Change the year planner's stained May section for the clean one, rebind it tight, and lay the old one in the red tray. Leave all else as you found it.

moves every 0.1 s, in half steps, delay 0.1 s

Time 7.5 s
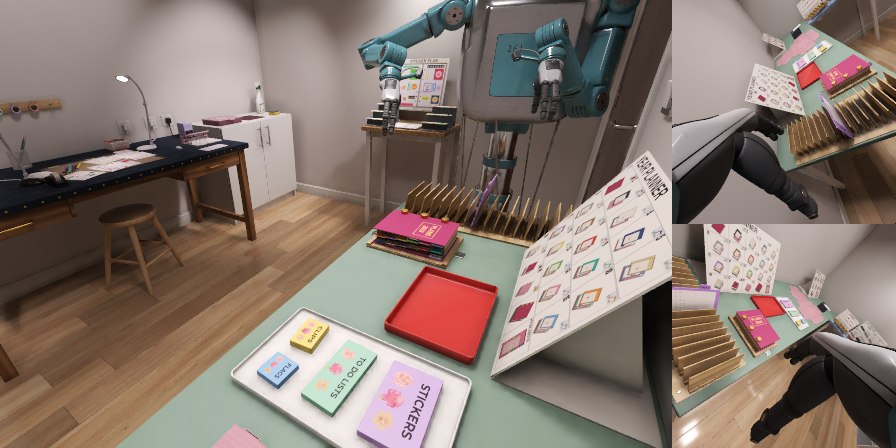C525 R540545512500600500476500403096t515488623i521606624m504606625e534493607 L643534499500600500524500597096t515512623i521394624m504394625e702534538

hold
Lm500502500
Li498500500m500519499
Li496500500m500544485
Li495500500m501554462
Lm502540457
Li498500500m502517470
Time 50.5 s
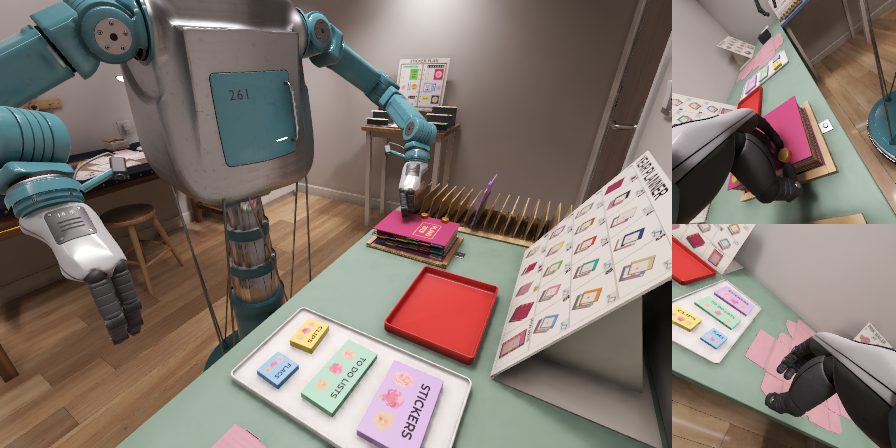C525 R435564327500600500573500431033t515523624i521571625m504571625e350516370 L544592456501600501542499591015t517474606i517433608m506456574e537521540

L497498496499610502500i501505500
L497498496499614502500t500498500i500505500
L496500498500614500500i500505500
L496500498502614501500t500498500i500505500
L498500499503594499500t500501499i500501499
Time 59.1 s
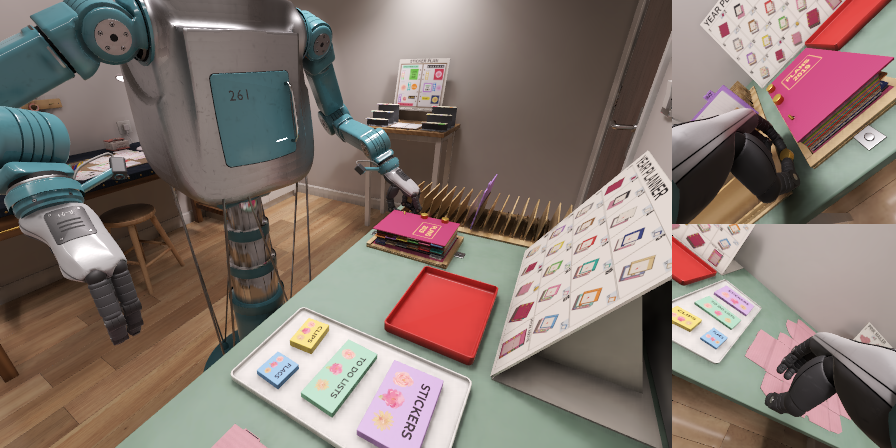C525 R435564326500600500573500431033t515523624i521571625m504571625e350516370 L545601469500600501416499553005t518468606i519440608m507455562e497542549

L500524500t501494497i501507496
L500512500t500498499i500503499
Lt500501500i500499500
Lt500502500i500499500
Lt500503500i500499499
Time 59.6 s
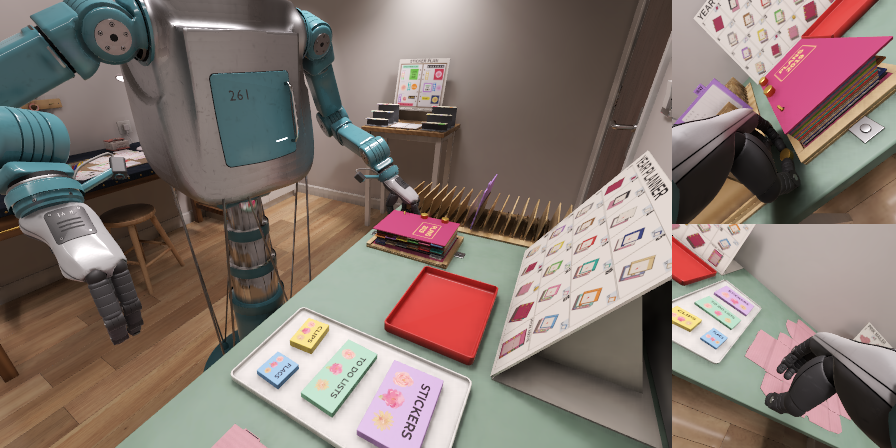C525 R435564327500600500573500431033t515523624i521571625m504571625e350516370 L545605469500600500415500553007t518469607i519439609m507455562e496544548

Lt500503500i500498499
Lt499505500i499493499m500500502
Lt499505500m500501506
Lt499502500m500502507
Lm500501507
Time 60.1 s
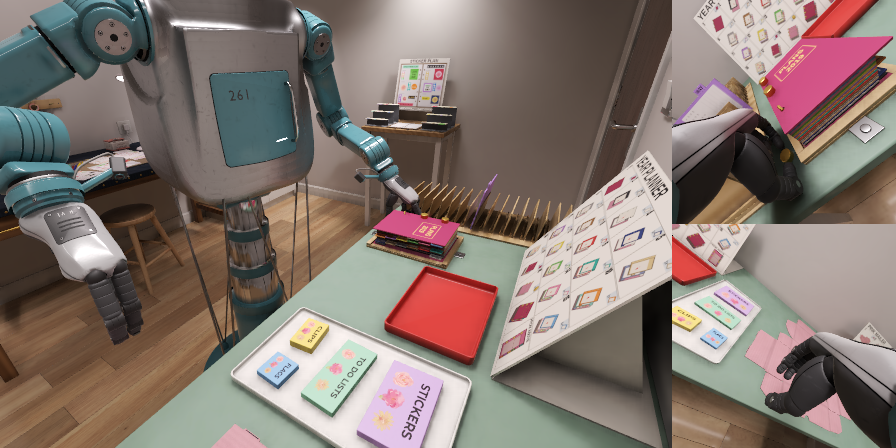C525 R435564326500600500573500431033t515523624i521571625m504571625e350516370 L545605469500600501415500553016t517475607i518432608m507456567e496544547

Lm499500506
hold
hold
L500470500m500500501e513488510
L500440500500502500500t500501500
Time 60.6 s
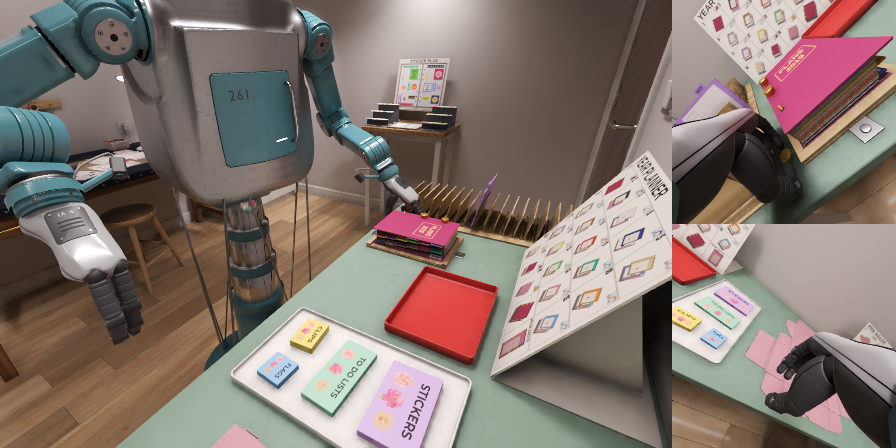C525 R435564327500600500573500431033t515523624i521571625m504571625e350516370 L545603469500600500415500553015t517474607i518432608m506457574e497543548

L501422498500504500500
L502424496500508500500
L505448489500520500500
L510478483500532500500
L512496479499538502500
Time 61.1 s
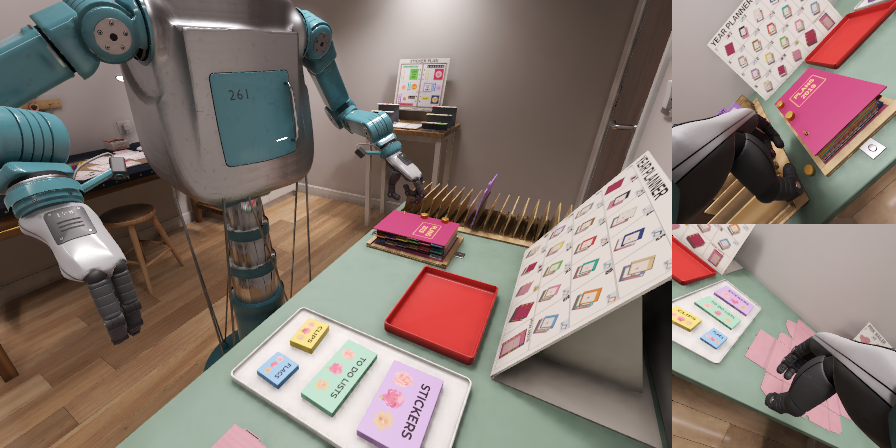C525 R435564326500600500573500431033t515523624i521571625m504571625e350516370 L546588466500600500424500565016t517475607i518432608m506457574e506536552

L510500478499538502500
L509500480500536500500
L509500480500536500500
L511500481499538502500
L511500481499538502500
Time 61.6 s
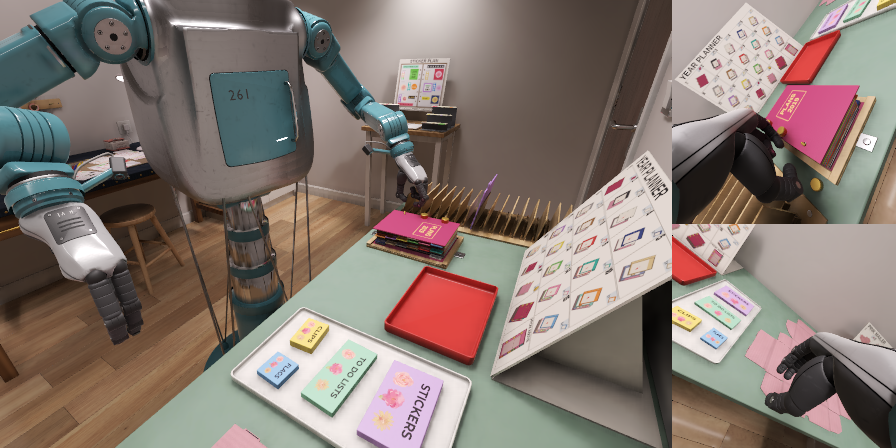C525 R435564327500600500573500431033t515523624i521571625m504571625e350516370 L549588461500600501451499587016t517475607i518432608m506457574e520528552

L511500481498538499500
L509500480498538499500
L511500481500536500500
L511500481499536502500
L511500481499538502500
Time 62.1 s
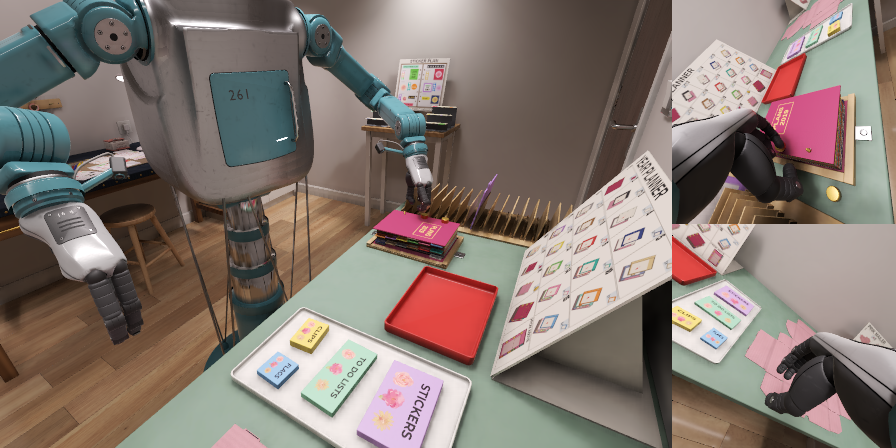C525 R435564326500600500573500431033t515523624i521571625m504571625e350516370 L552588456500600500483500599016t517475607i518432608m506457574e531522547

L511500481500538500500
L509500480500538500500
L509500480500538500500
L509500480500538500500
L509502480500536500500
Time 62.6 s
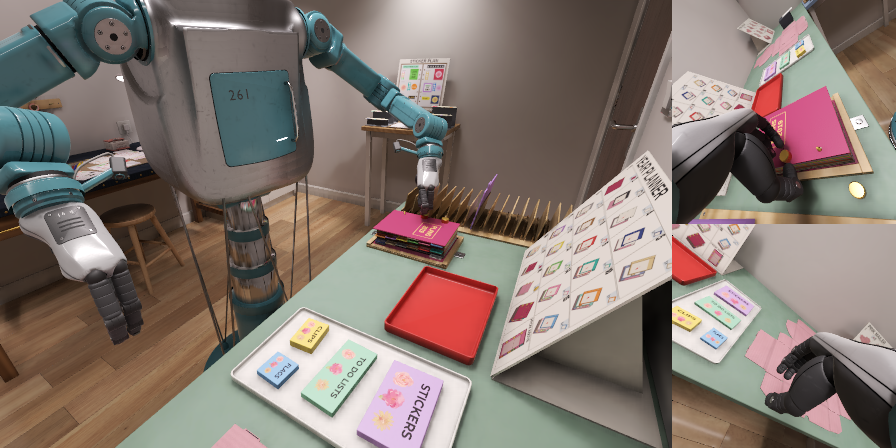C525 R435564326500600500573500431033t515523624i521571625m504571625e350516370 L554588451500600500514500599016t517475607i518432608m506457574e536523540

L507514486500528500500
L504524491500518500500
L502520496
hold
hold
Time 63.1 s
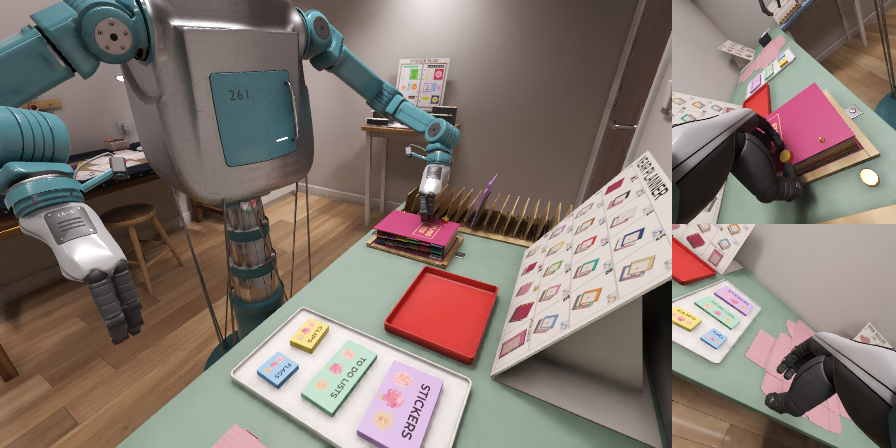C525 R435564327500600500573500431033t515523624i521571625m504571625e350516370 L556592448500600500532500595016t517475607i518432608m506457574e537527533

hold
L500502500t500499500i499501500
Lt500496499i500504499m500500499
L500502500t501495500i501505500m500499500
Li501505500
Li500504500m500500501
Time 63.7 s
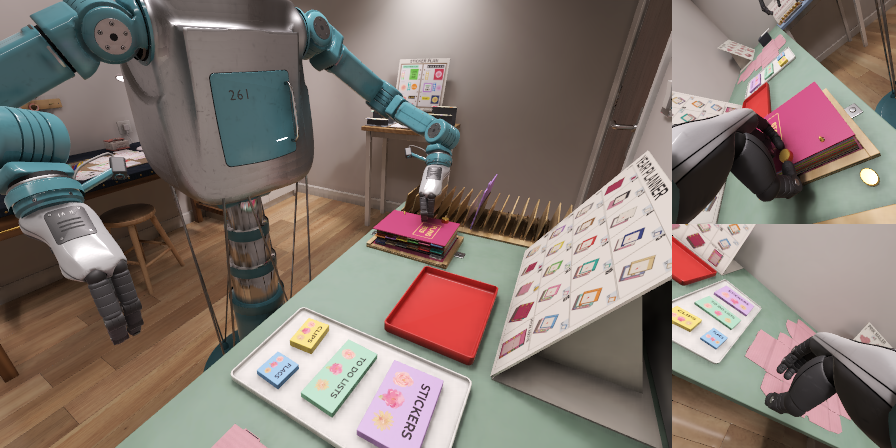C525 R435564327500600500573500431033t515523624i521571625m504571625e350516370 L556592448500600500532500595010t517471606i518436608m506456574e537527532

Lt500498500i500505500
Lt500498500i500505500
Lt500501500i501505500
Lt500497498i501504498m500500499
Lt501489495i502509494m500500497
L500502500t502483491i503514490
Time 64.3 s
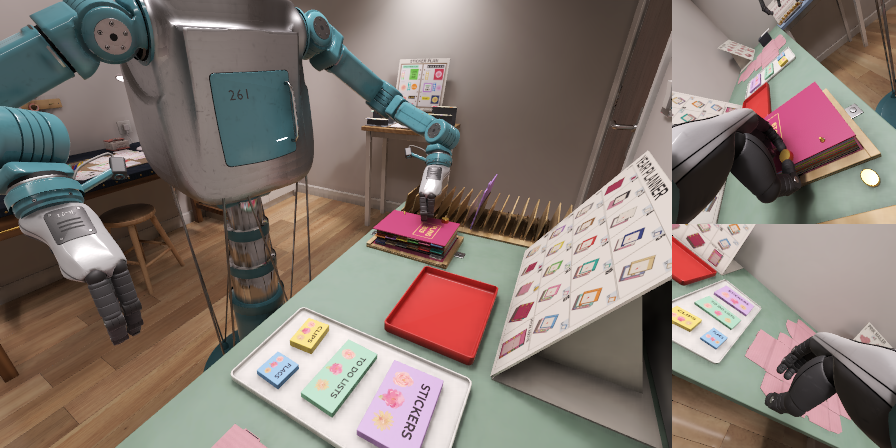C525 R435564326500600500573500431033t515523624i521571625m504571625e350516370 L556592448500600500531500595006t518469606i519441608m506457574e537527532

L500500500500494500500i503514491m500500497
L500500500500464500500t502482491i503516491m500500497
L501502503500430500500m500500497
L499502502500412500500m500500497
L497502501500410500500i502517490m500500497e453534524
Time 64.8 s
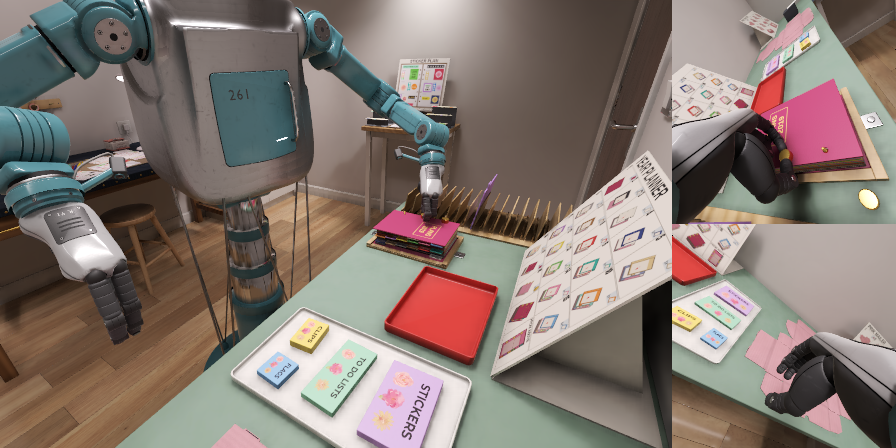C525 R435564327500600500573500431033t515523624i521571625m504571625e350516370 L556592449500600500499500600004t515467606i520441608m506457569e535526537

L497502501500410500500
L497502501500408500500t505483490m500500497
L498502499500408500500
L498502499500408500500
L498502499500408500500m500499498
